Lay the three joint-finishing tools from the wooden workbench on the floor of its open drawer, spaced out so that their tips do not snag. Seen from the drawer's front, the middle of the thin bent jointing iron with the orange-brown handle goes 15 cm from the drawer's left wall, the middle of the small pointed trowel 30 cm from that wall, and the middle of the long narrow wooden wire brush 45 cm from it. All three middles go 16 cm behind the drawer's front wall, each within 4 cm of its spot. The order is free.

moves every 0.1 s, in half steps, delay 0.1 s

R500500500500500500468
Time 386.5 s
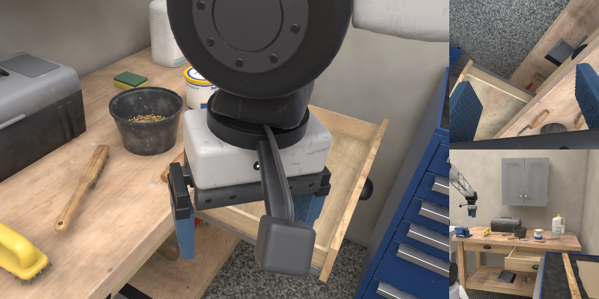C538 R509565305500600500404500474094e648465255

R494506508
R483512521
R470520538
R459528553500502500500
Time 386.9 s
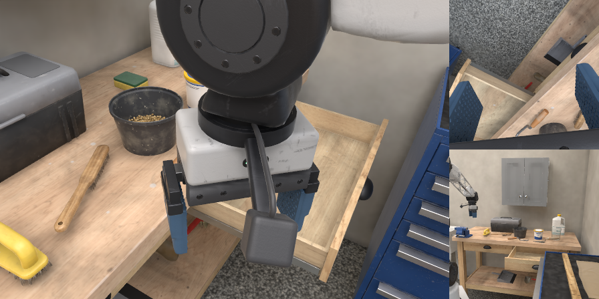C538 R506567308500600500404500474094e646465256

R446536567500506500500
R438544578500508500500
R435546582500508500500
R435546584502508502500
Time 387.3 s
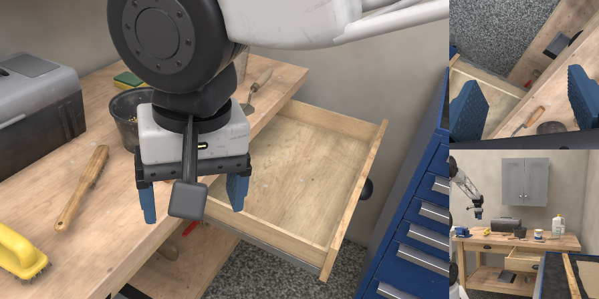C538 R495575323501600499403500478073e630467263

R433546584502508502500
R433548584502508502500
R435548584500510500500
R435548582500510500500
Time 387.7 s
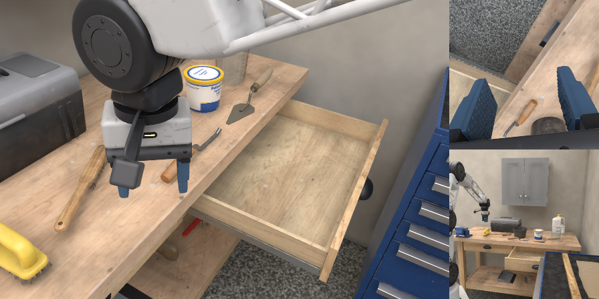C538 R481585341500600500401500484062e611472274

R435548582502510500500
R435550582502508502500
R433550582500508502500
R435550584500510502500
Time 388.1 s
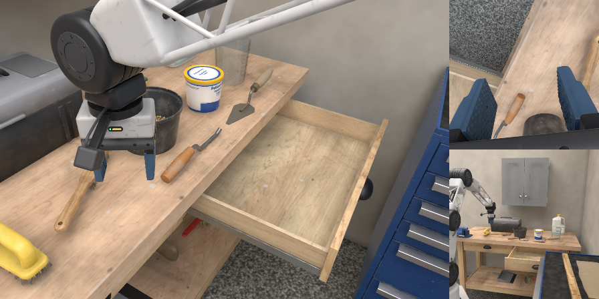C538 R467595358500600500400500490062e594480286

R435550582502510500500
R435552582502508500500
R435554582500508502500
R437554580500510502500
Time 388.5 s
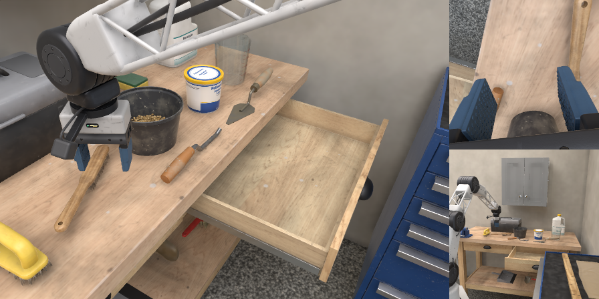C538 R453606376501600500400501497062e577492299

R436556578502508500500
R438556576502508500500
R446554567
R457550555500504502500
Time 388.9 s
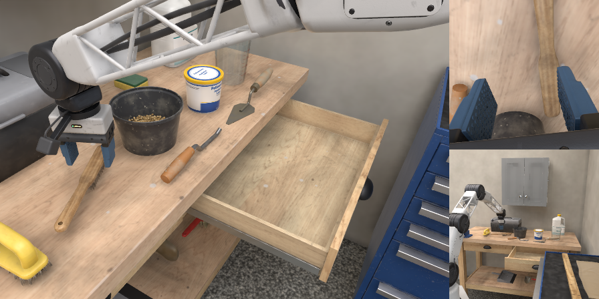C538 R440618392501600500400501503062e562506312

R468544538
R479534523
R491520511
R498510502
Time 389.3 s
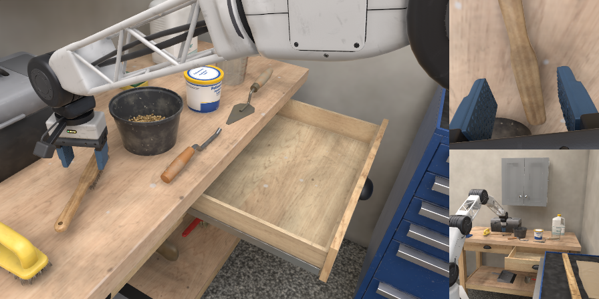C538 R434626399500600500400500504062e555516319

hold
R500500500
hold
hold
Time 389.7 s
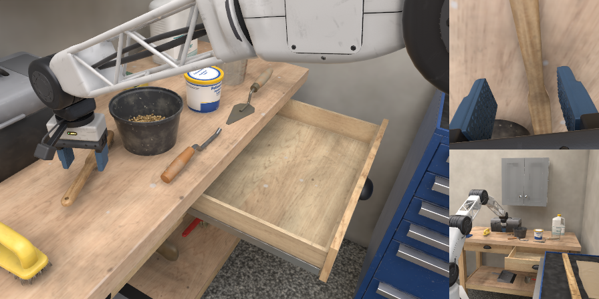C538 R434627400500600500400500504062e554516319

R497500516500502500500
R496502536500504500500
R495506556500506500500
R494510568500506500500
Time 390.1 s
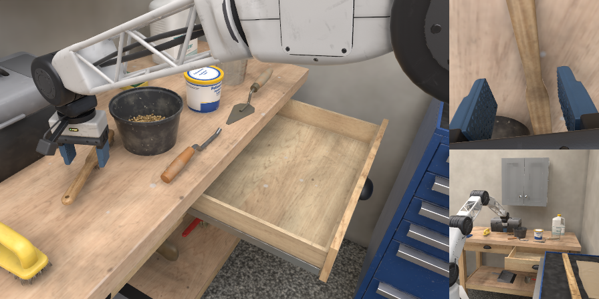C538 R434627404500600500400500506062e554518321

R496528560500506500500
R496540540500504500490
R497546520
R500542508
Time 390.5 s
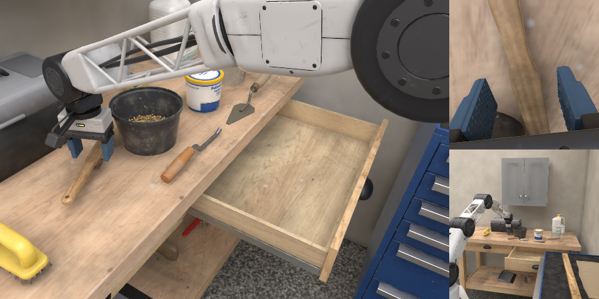C538 R433633415500600499400500510062e550526329

R500534502
R500522500
R500512500
R500504500
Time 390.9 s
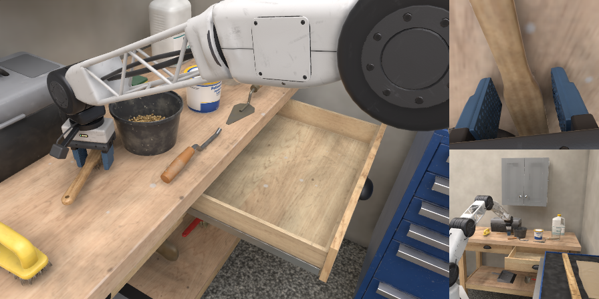C538 R433640416500600500400500510052e549529330

R500502500500500500460
R500500500500500500460
R500500500500500500462
hold
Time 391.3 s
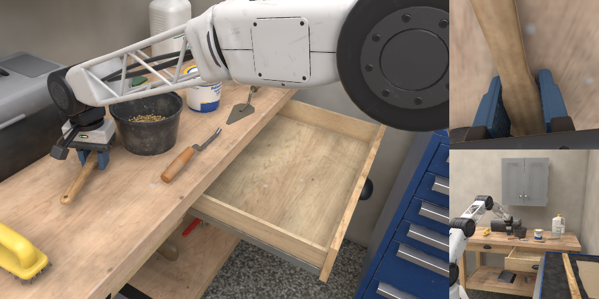C538 R433640416500600500400500510029e549529331

R500498498
R500492494
R497484488
R495476482
R495470476
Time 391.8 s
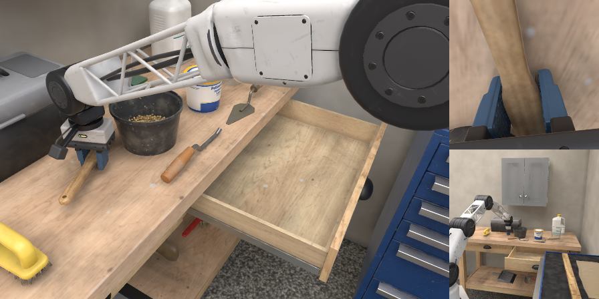C538 R433639415500600500400500510029e549528330

R492464472
R492462470
R492468474
R495476480
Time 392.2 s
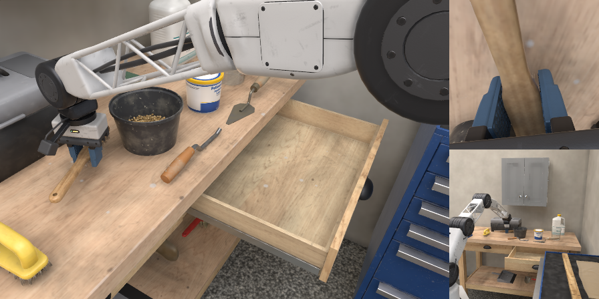C538 R431632409500600500400500510029e550524326

R497488490
hold
hold
R507496486
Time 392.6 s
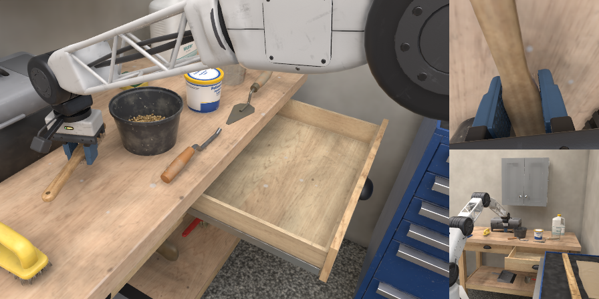C538 R431629406500600500400500510029e551522324

R518490467
R533480450502498500500
R549476441500494500500
R573472442500488500500
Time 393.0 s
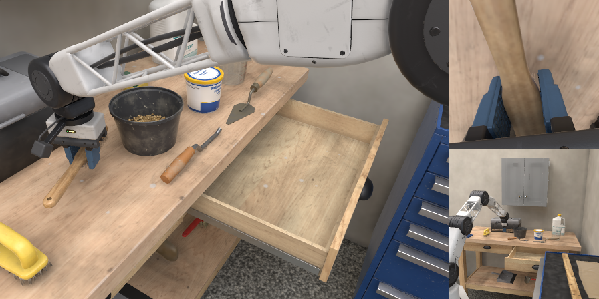C538 R434627400500600500400500509029e554517320

R591470451500482500500
R604472468500472500500
R611480487498466498500
R617484507498462498500
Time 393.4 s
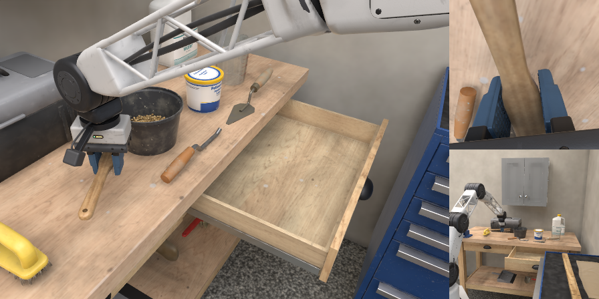C538 R452621390499600501400499496029e569502311

R615488519500462498500
R614492529500460500500
R611494540500460500500
R609500546500460498500
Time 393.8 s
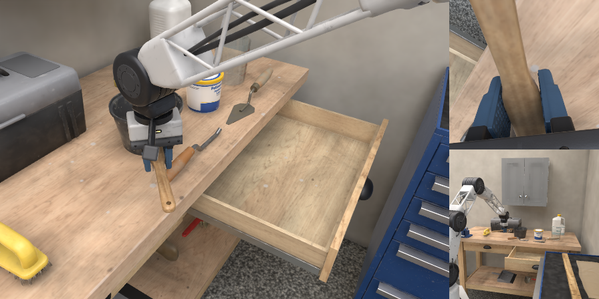C538 R476619393499600500405499468029e584493308

R605504550500462498500
R603506556500462500500
R602508560500462500500
R598508562502460500500
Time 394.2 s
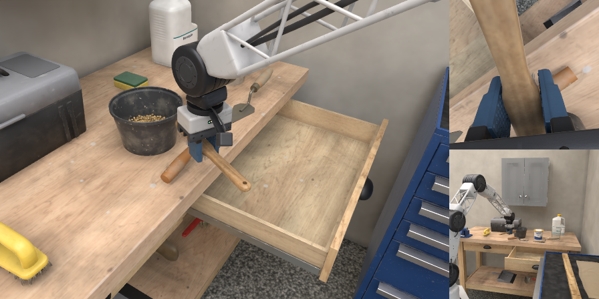C538 R499620404500600500418499442029e595489310

R596512564502460498500
R594516567500462498500
R592518571500462500500
R588518573500462500500e526500539
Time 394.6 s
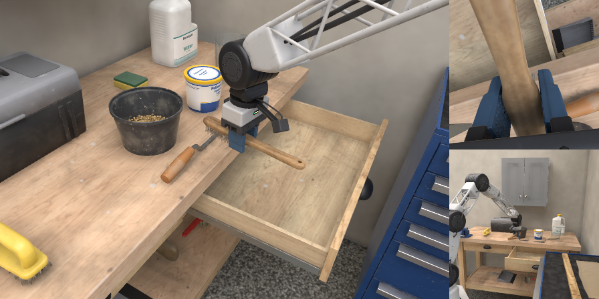C538 R520622417500600500438500421029e603488315

R586522573500460500500
R585526575500460498500
R583526577502462500500
R579528580502462500500
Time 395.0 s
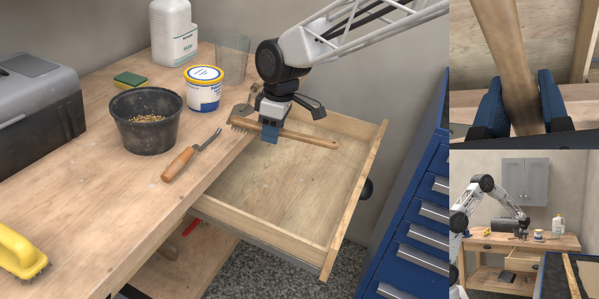C538 R538627433500600499464499407029e609490324

R577530582502462500500
R575536584500462500500
R573538584500462500500
R567542584502462500500
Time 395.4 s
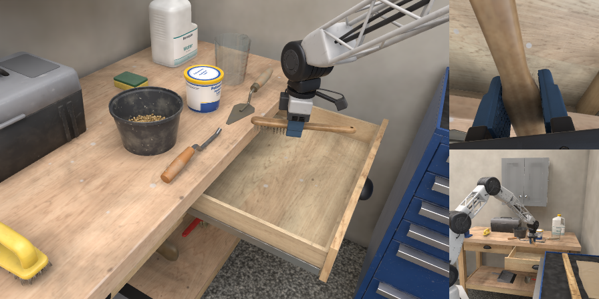C538 R555633450500600500492500400029e613495335

R563544584502462500500
R559550587500468500500
R557554587500476500500
R549558583502484500500
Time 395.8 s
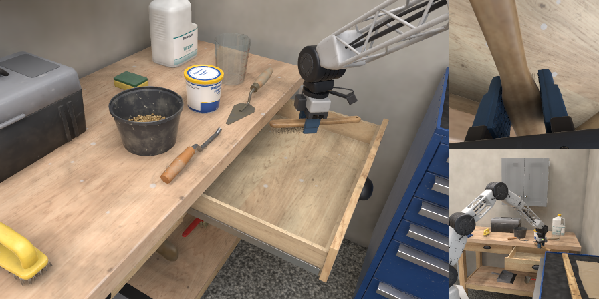C538 R569643468500600499518499402029e616504349

R543562580502492500500
R532566572
R524568565
R515566551502500500500
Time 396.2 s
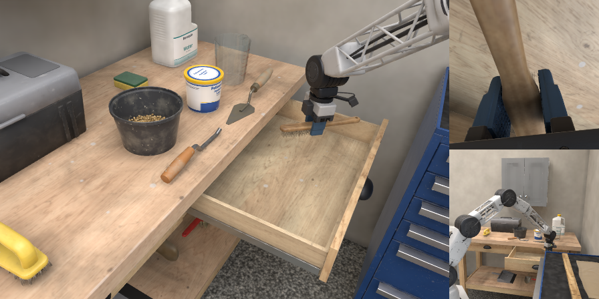C538 R578656485500600499526500403029e618516364

R508566538
R501560524
R499556512500500500500
R498548504
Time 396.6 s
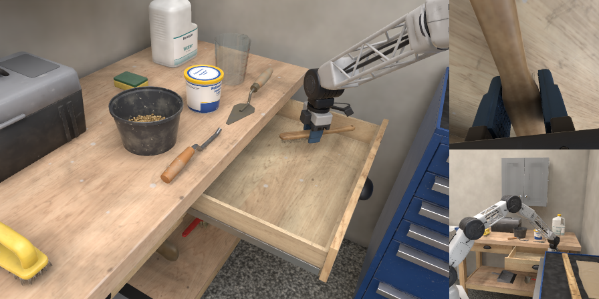C538 R580670494500600500526500404029e617527374

R500540500
R500526500
R500520500
R498512500
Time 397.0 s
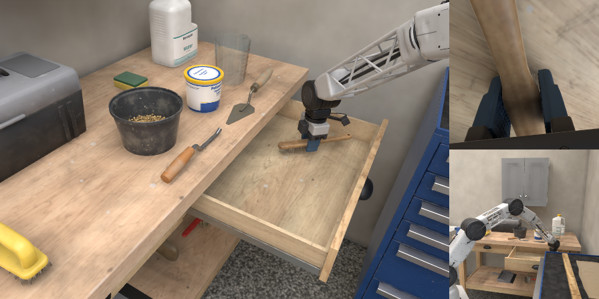C538 R581679495500600500526500404029e616531377

hold
hold
hold
R500502500500500500524
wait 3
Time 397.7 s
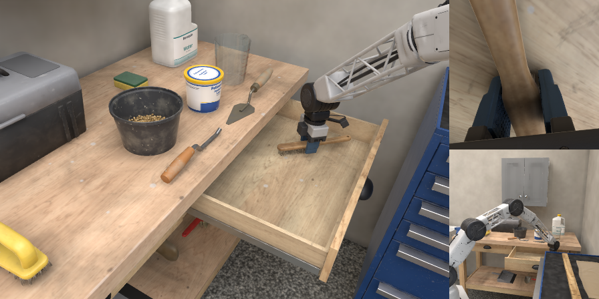C538 R580680495500600500526500404029e616532378

hold
hold
hold
hold
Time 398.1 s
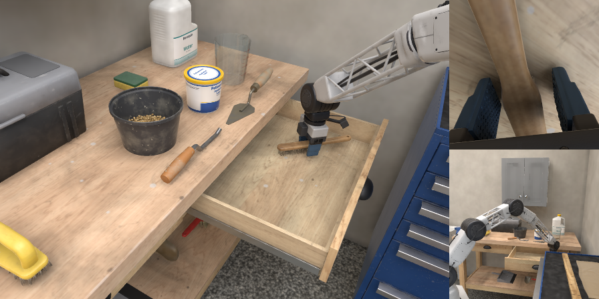C538 R580680495500600500526500404053e616532378

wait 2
R500482500
R500464500
R500440500
R498426500500498500508
R488406507500490500500
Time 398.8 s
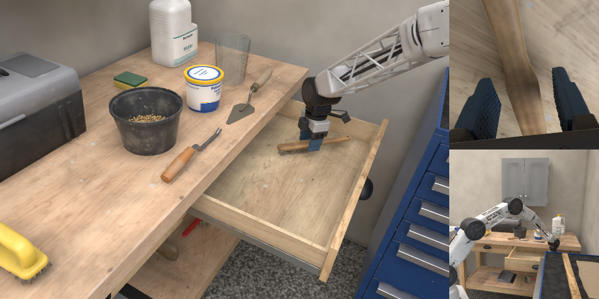C538 R580674494500600500526500404053e617529375

R477400509500480500500
R467398512500472500500
R459398516498466500500
R451404519498464500500
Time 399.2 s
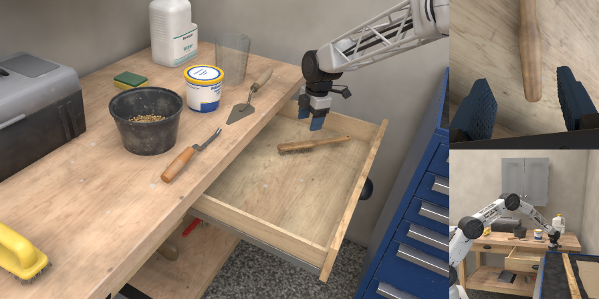C538 R576653496500600501539501408061e617520369

R445408519500464500500
R439410522500466500500
R435414526500466500500
R430420528500464500500
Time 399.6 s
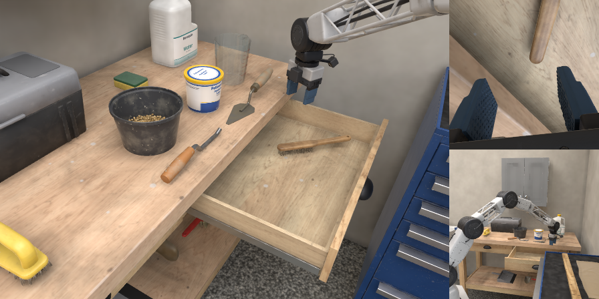C538 R565633500500600500561500421061e613518367

R424430529500464500500
R418448531500466500500
R414468531500470500500
R425500526500476500500
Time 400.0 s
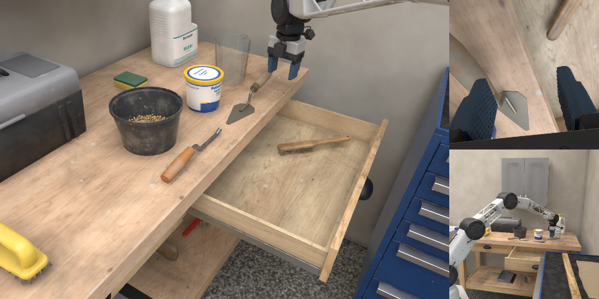C538 R549618507500600500580500440061e606521369

R445526521500484500500
R465534514
R478526507
R492514504
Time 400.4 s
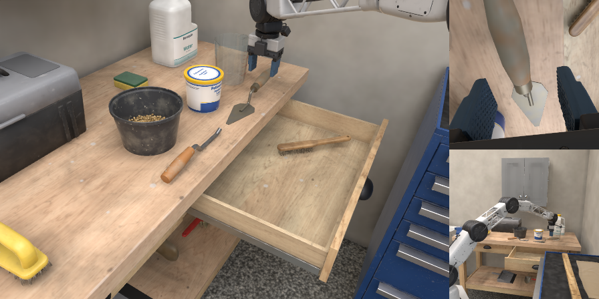C538 R536621511500600500587499450061e599530374

hold
R502500500500498500500
hold
hold
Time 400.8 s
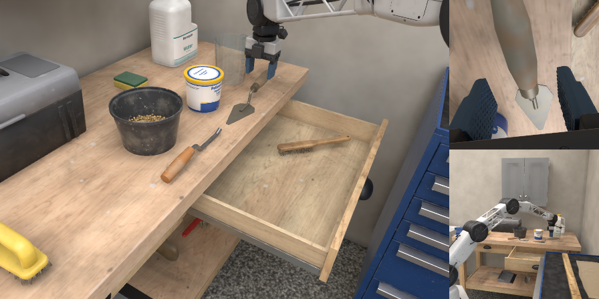C538 R535622512500600500587500450061e598531375

R500518500
R500538500500500500488
R502552500
R502548500
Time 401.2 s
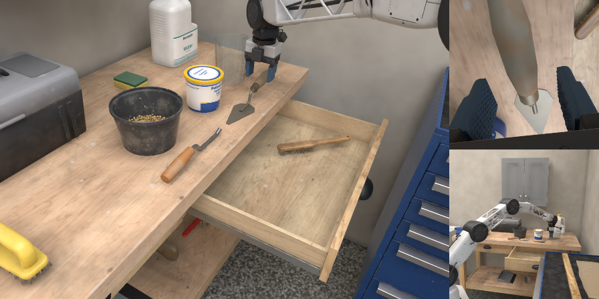C538 R535626512500600500587499451061e598533375

R502542500
R502530500
R500514500
hold
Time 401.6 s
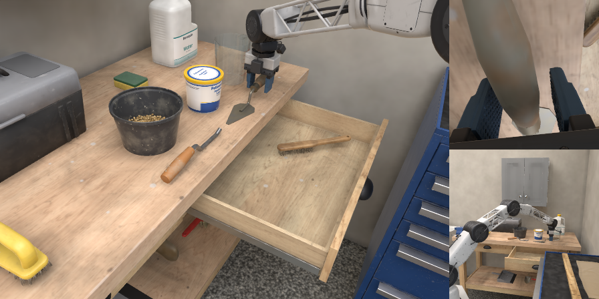C538 R536635512500600500587499451049e597535377

hold
R500500500500502500460
R500500500500502500460
R500500500500500500460
